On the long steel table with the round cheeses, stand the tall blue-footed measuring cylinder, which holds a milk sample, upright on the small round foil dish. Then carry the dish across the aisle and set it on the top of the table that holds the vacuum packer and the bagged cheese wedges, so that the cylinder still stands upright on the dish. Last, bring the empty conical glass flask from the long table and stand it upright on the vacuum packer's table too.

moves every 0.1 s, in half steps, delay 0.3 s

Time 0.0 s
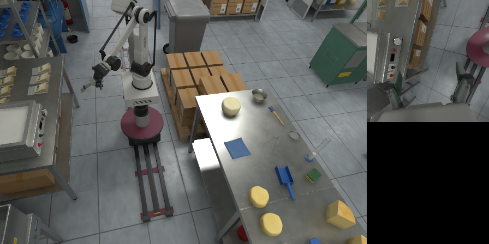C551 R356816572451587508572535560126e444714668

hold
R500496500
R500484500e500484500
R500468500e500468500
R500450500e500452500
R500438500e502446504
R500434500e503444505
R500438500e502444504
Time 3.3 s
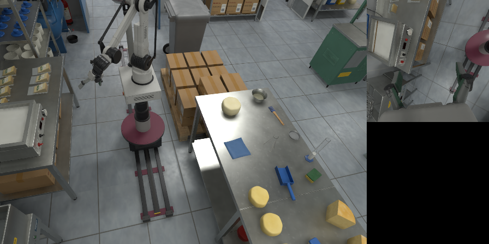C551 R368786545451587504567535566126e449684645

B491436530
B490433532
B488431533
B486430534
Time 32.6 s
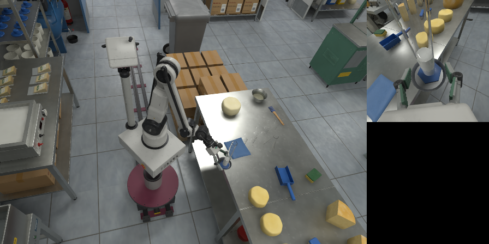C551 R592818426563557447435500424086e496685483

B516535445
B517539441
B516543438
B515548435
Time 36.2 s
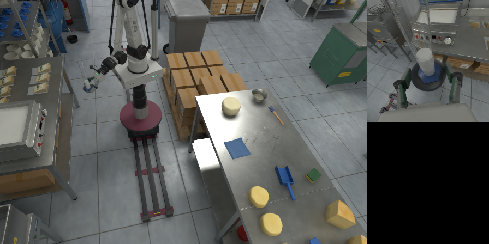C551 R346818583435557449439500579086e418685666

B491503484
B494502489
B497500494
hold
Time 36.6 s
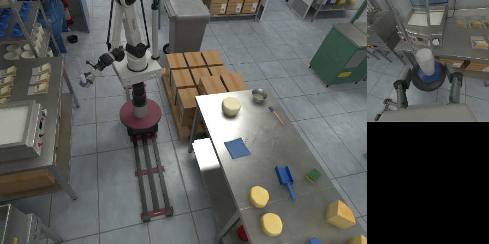C551 R337818595432557454445500583086e416685672

hold
hold
hold
R480504500500502500500
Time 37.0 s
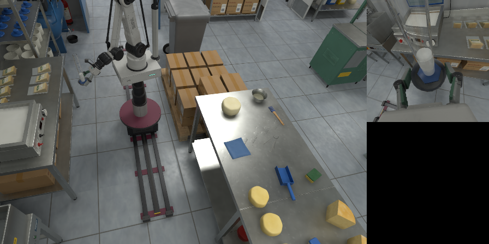C551 R335818597431557456446500584086e415685673

R458508499500506500500
R425516499500510500500
R400522498500514500500
R381526500501518502500
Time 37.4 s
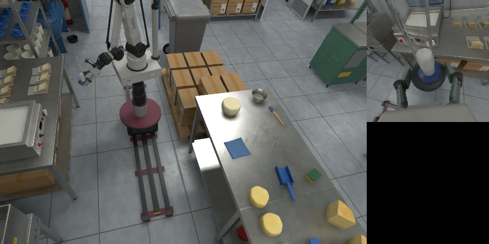C551 R334818597431557456446500584086e414686671

R365530498501520502500
R359532499501520502500
R354532499500518500500
R354532499500516500500
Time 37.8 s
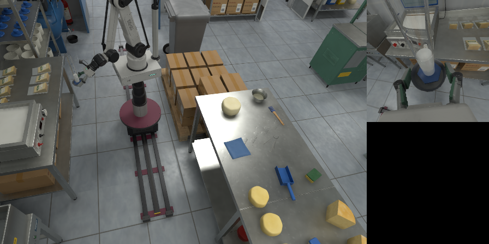C551 R318821597428557461453500588086e402689662

R354530499500516500500
R354530499500516500500
R355532500501514502500
R356532498501514502500
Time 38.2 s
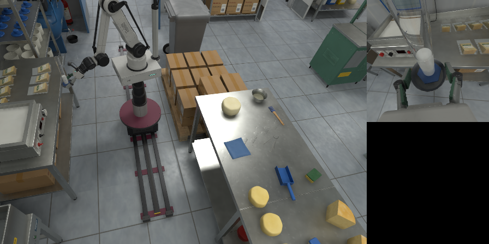C551 R295827596424557468462500592086e388696655

R356532498501512502500
R356530498500512500500
R356530498500512500500
R356530498500512500500
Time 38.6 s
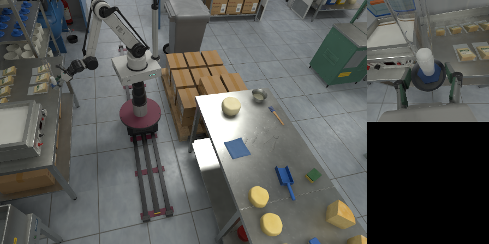C551 R272832596422557475469500595086e374704650

R356532498501510502500
R356532498501510502500
R358536497501508502500
R368550495498508501500
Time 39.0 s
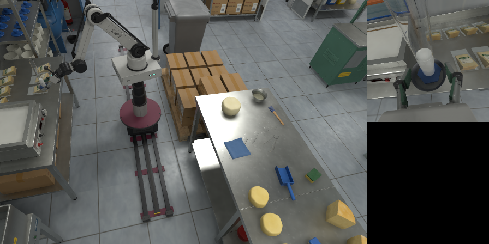C551 R249837596421558480475500597086e362713648

R382570492
R398586489
R413598487501502502500
R423602487
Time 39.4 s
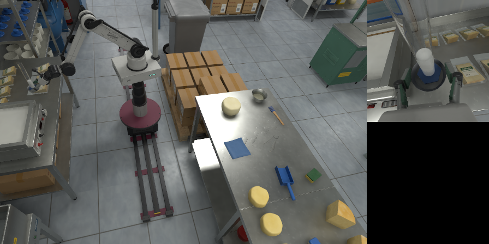C551 R226844595420558484480500598086e349726645

R431602488
R438598489500500500500
R445592490
R456576491
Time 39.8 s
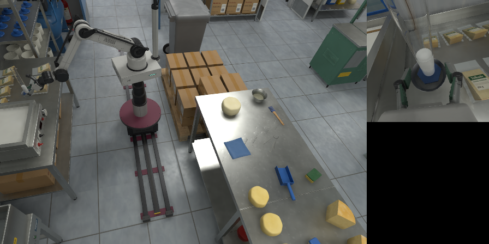C551 R212859593419557485481500598086e338743642

R469556494
R483534497
hold
R497506499
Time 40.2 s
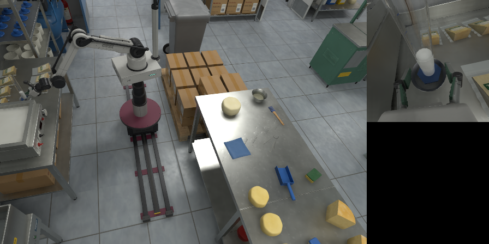C551 R203873592419557485481500598086e332757640

hold
hold
R500522500
R500542500
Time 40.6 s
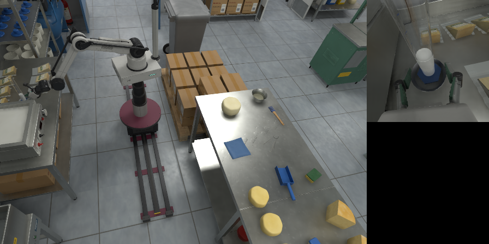C551 R202877591419557485481500598086e331760640

R500556500
R500556500
R500546500
R500534500
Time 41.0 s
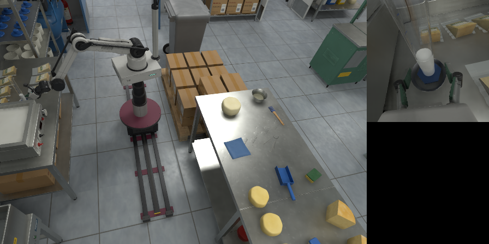C551 R202880591419557485481500598086e330764639

R500520500
hold
hold
hold
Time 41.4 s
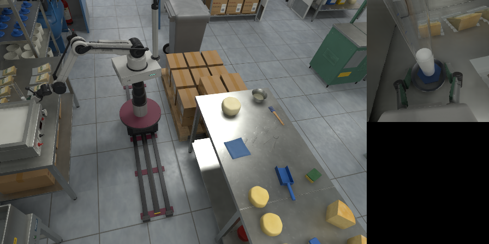C551 R201888591419557485481500598086e329769639

R500502500
R500500500500500500520
hold
hold
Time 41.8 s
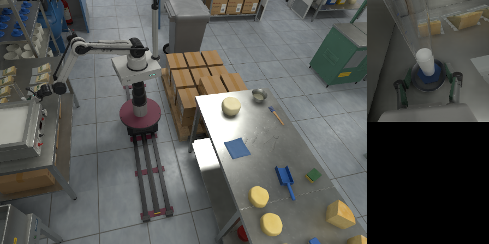C551 R201888591419557484481500598086e329769639

hold
hold
hold
R521486503
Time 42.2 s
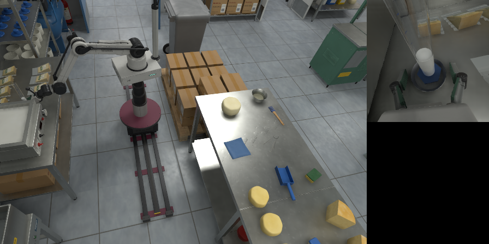C551 R202888591419557484481500598106e329769639

R544470509
R569448512
R584434516501500497500
R590422518500500496500
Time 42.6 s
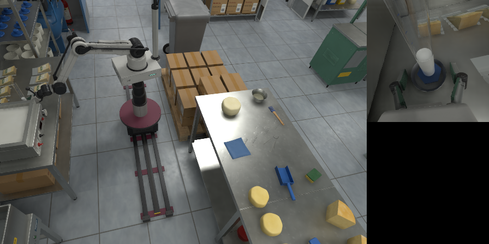C551 R203887591419557484481500598106e330766639

R592408517501500493500
R587396517502500490500
R583386517502500486500
R580380516503500483500
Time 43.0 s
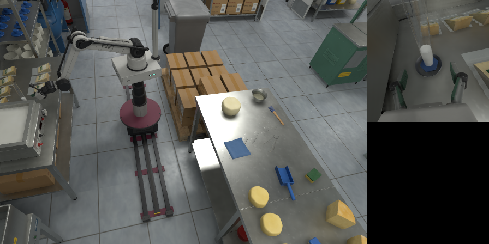C551 R216877594420558484481500598106e336750640

R579376514503500483496
R581376509503500483500
R584380506503498483489
R590384499503496483500
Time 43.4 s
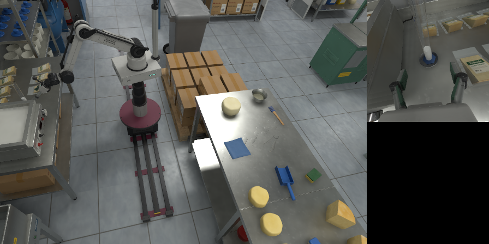C551 R229859597424564485481500598106e348729644

R594390490503494483485
R601396480503490483500
R607402471505488482491
R610408467506486484500
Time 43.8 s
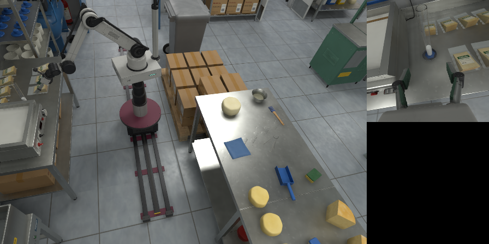C551 R243839597431571486480500598091e363711650

R611408464506486484500
R613410464504486485500
R613410464505484482500
R613410464505484482500
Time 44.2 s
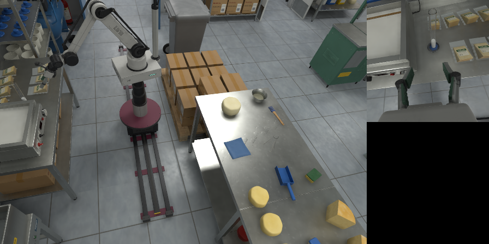C551 R260824593439578484474500596077e380699656

R612412462505484482500
R615416463506482484500
R619420461505482487500
R624430459506480489500
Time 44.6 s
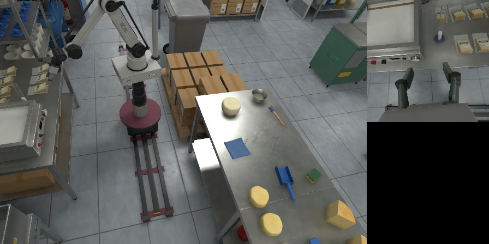C551 R277809587448583481466500594077e395691663

R629442456504478489500
R635460454503476492500
R638474455502476495500
R639486454501474497500
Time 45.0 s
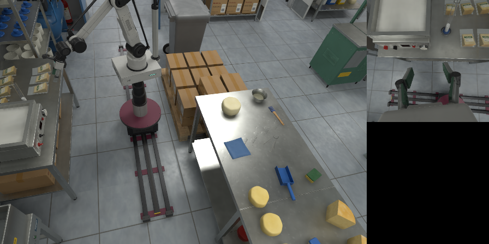C551 R297796581456588479456499590077e408687670

R641494453499474498500
R641498453499472498500
R641500453499472498500
R639500454499470498500
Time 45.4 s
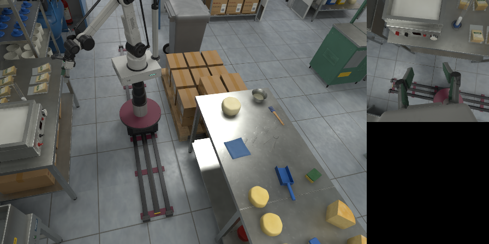C551 R318792573461589475445499583077e418685676

R633502454499472498500
R615502463499476498500
R588500471499480498500
R553500482
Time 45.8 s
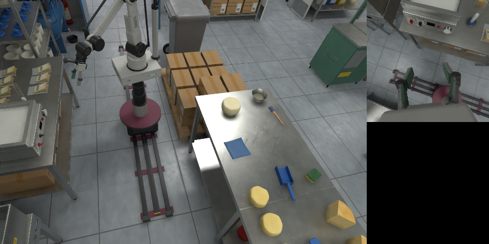C551 R341792566466589470433499574077e423684682

hold
hold
hold
hold
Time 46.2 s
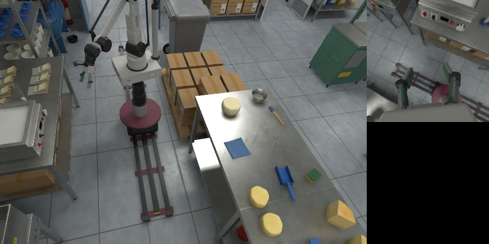C551 R355792562469589466426500567077e425684684

R500500500
B503500504
B508499512
B515496522
B521494531
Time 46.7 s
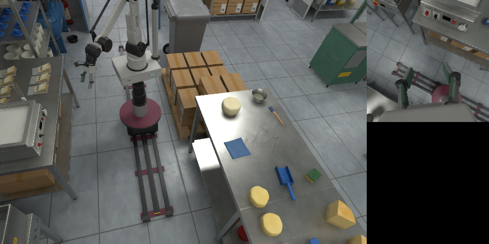C551 R356792561470589466425500566077e425684684

B527493539
B532491547
B538488554
B543485561
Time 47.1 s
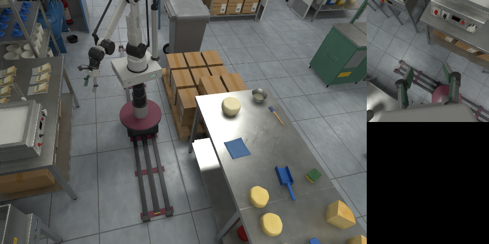C551 R369792548473589463420500560077e428684676

B547481567
B550477573
B553473577
B555468580
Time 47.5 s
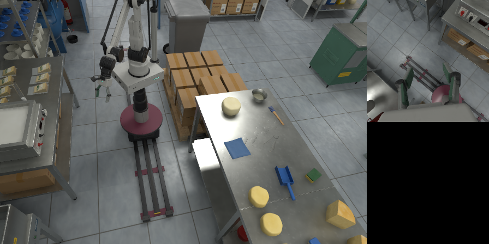C551 R398792522480589459411500545077e434684659

B555463582
B553458584
B551455585
B548453585
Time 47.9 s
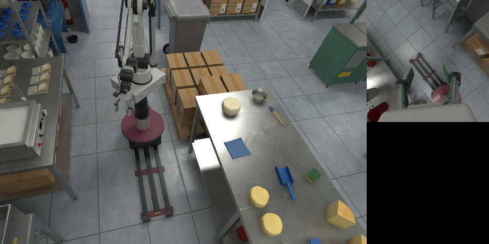C551 R439792493490589456403500523077e442684634

B544451583
B539451580
B534451577
B529452573
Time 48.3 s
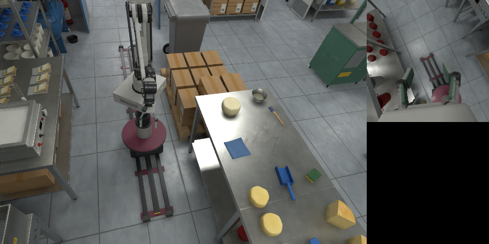C551 R482792471501589455400500498077e450684608

B524455567
B519459561
B515464555
B512469547
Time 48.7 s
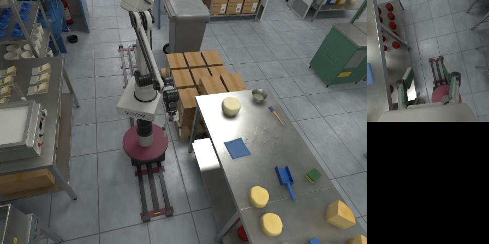C551 R518792459510589456403500477077e457684587

B508474539
B505479531
B504485523
B503491513
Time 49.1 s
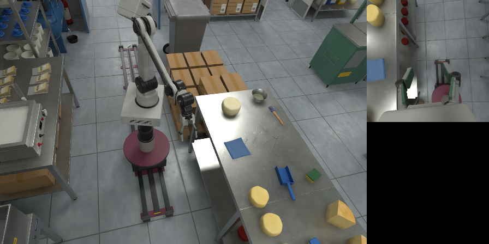C551 R540792456517589458407500463077e461684574

hold
R498500501500500500500
hold
hold
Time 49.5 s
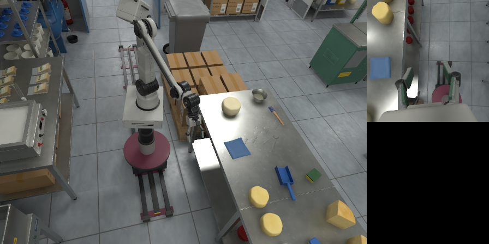C551 R546792456519589459409500459077e462684570

hold
hold
R525502506500496500500
R553506515500490500500
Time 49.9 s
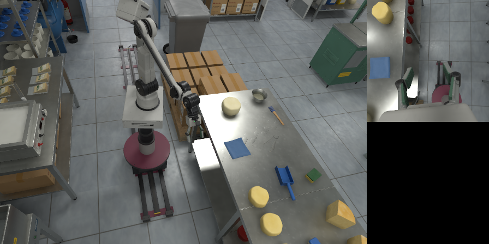C551 R546792456519589459409500459077e462684570

R592510524497484499500
R618512532497478499500
R635514535497476497500
R643514538497476497500
R645514539498476496500
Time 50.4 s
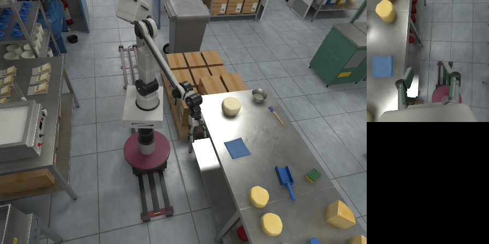C551 R555793458521589459411500454077e466684566

R646514541499476498500
R646514541499478498500
R645514539498478496500
R644514540498480496500
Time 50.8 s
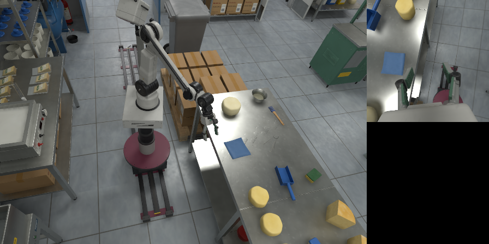C551 R577795464527588461418500443077e476686560

R644514540498480496500
R645514539498482496500
R645516539498482496500
R645516539498482496500
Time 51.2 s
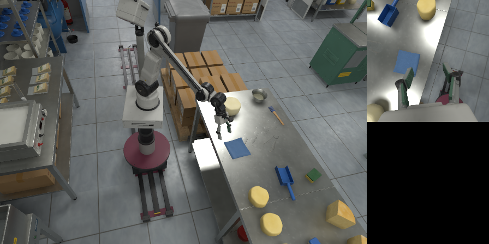C551 R600797470532587463425500434077e488689554

R644516542498482496500
R644514542498484496500
R644514540498486496500
R645514539498486496500
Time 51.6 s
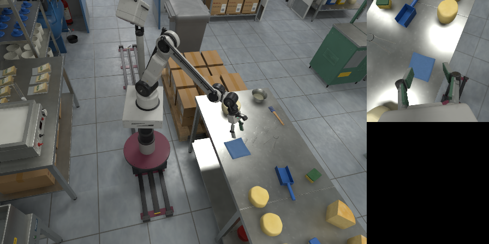C551 R623800476537587466432500427077e502694551

R645516539498486496500
R645514539497486495500
R644514540497486495500
R641514539497488495500
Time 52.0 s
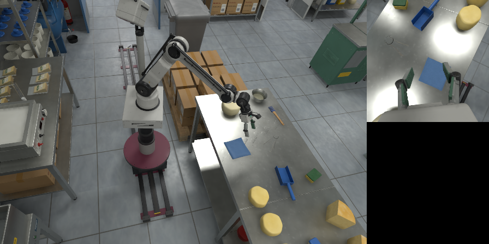C551 R646802483540586468438500422077e516702549

R637514539498490496500
R613512532498492496500
R586508524
R552506513499496498500
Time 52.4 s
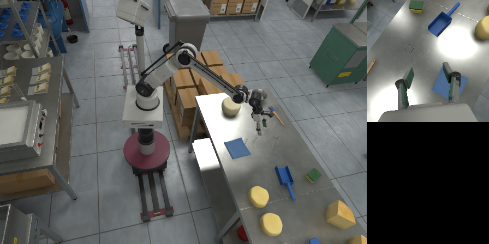C551 R669804489544585470444500417077e531712548

R528502507499496498500
R512502503
hold
hold
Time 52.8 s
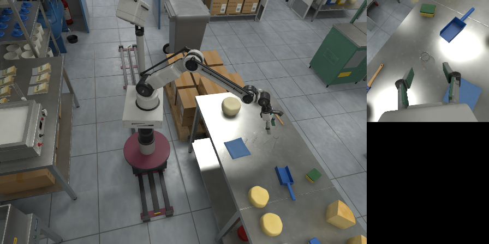C551 R683806493546584471446500416077e538719548

hold
R509514496
R519530489500500500497
R530550484
R537560481500500500495
